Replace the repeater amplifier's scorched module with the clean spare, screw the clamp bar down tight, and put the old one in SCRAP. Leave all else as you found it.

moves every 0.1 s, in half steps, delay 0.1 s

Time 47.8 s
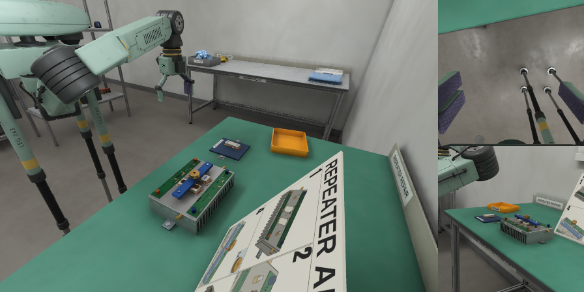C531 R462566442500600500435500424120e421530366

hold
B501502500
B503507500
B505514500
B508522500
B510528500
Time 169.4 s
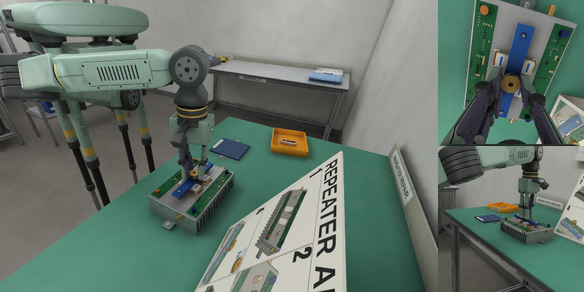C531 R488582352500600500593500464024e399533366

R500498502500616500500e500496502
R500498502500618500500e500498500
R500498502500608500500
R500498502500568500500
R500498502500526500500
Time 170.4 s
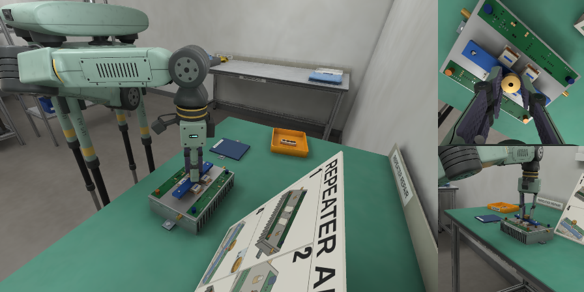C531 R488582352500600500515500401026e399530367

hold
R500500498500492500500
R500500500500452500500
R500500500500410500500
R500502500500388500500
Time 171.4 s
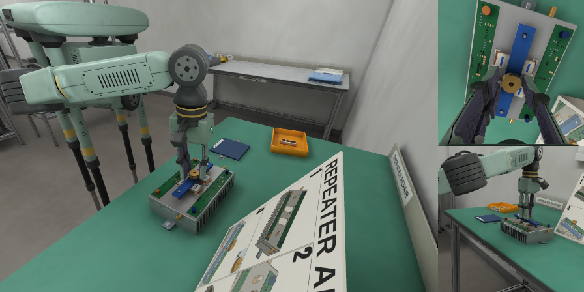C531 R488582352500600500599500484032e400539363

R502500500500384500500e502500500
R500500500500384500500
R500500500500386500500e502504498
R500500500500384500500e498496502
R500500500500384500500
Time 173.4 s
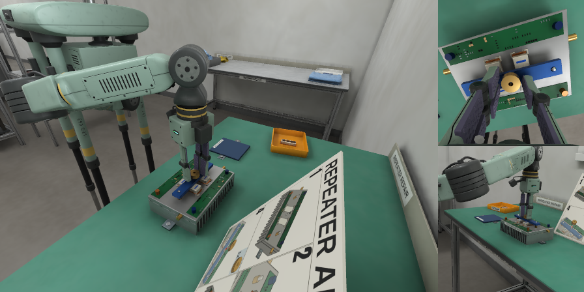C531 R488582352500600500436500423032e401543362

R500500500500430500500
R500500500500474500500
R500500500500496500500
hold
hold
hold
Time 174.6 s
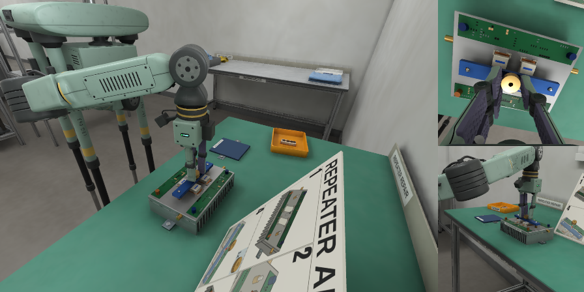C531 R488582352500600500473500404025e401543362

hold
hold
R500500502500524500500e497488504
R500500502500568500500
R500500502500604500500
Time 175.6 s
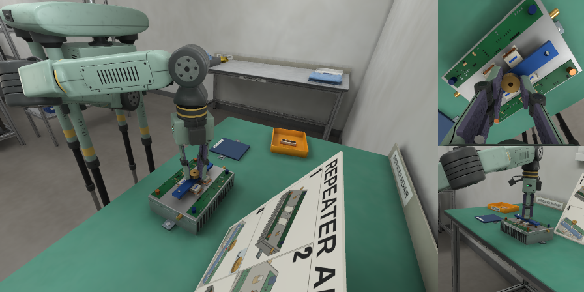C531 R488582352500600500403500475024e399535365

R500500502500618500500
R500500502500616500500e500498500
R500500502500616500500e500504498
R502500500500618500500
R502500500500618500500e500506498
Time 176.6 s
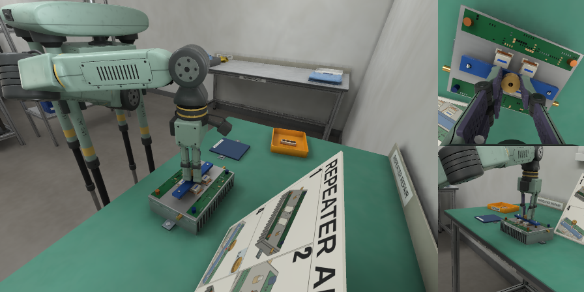C531 R488582352500600500517500599024e399533366

R500500500498616500500
R500500500500614500500e500502500
R500500500500616500500
R500500500500618500500e500506498
R500500500500616500500e500504498
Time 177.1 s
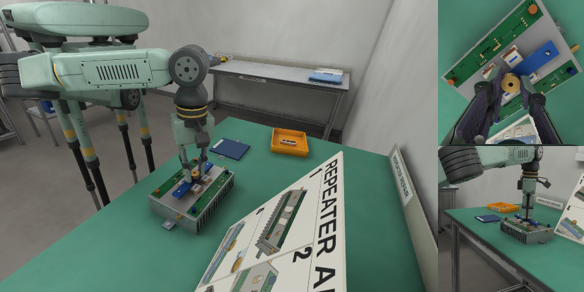C531 R488582352500600500597500525024e399532366

R500500500500616500500e500502498
R500500500500616500500e500500500
R500500500500616500500
R500498502500606500500e499482508
R500498502500584500500e500498500
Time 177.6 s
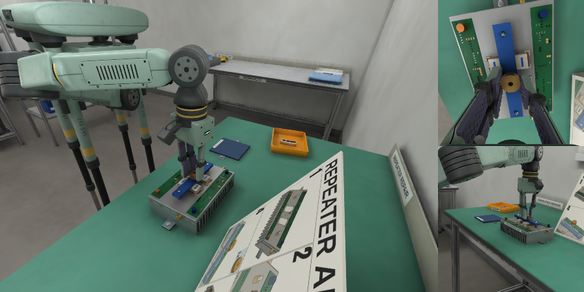C531 R488582352500600500578500438024e399531367

R500498502500568500500e503510494
R500500500500560500500
R500500502502548500500
R502500502502526500500
hold
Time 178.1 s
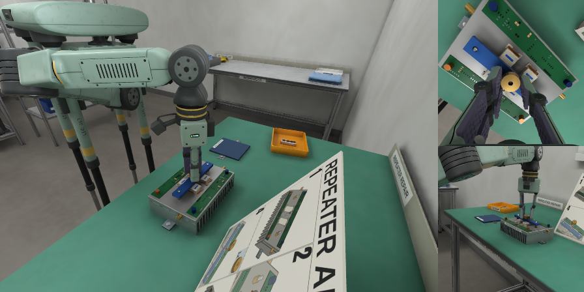C531 R487582352500600500519500402024e399531367

hold
R500500502500500500512
hold
hold
hold
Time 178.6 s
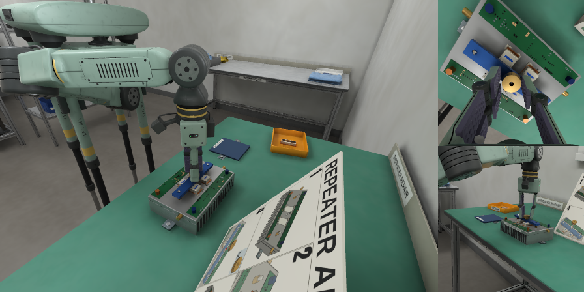C531 R488582353500600500516500401031e399530367

hold
hold
R500476500500500500534
R500448500
R497424504500498500500
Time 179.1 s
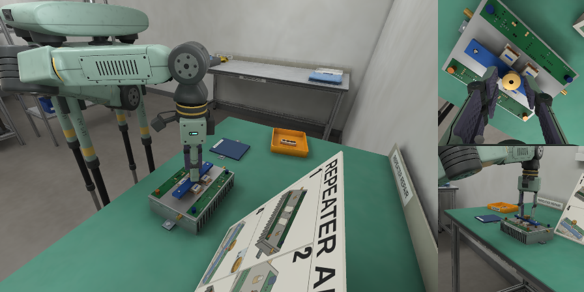C531 R488581352500600500516500401036e399530367

R491420509500494500500
R475422517500486500500
R462428523500478500500
R453444530500472500500e464488513
R451458531500470500500e460496510
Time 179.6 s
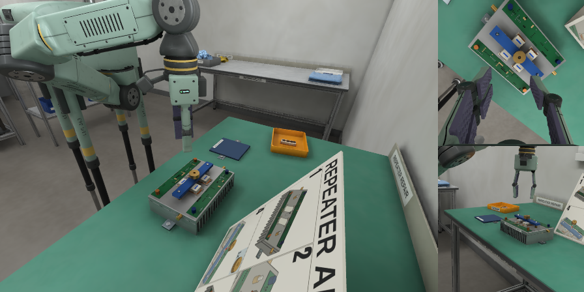C531 R482559356500600500527500404057e397522372

R455470530500474502500e462500509
R464478525500480502500
R480488513502488500500
hold
hold
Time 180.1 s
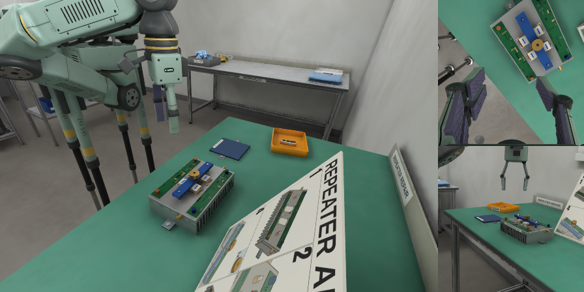C531 R473553362501600500544499410070e388521374

R500502500
hold
hold
hold
hold
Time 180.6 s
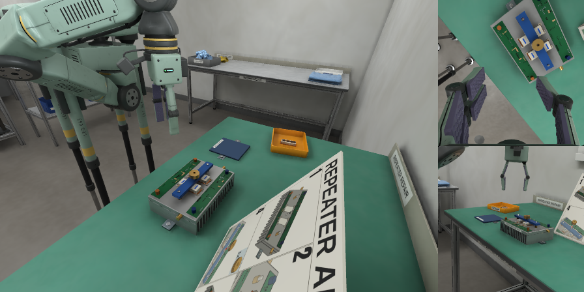C531 R473553362500600500544500410070e388521374

hold
hold
hold
hold
hold
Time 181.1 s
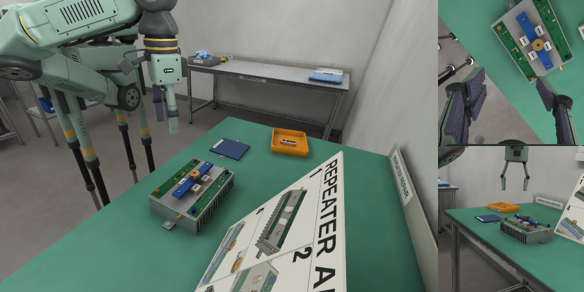C531 R473553362500600500544500410070e388521374

done
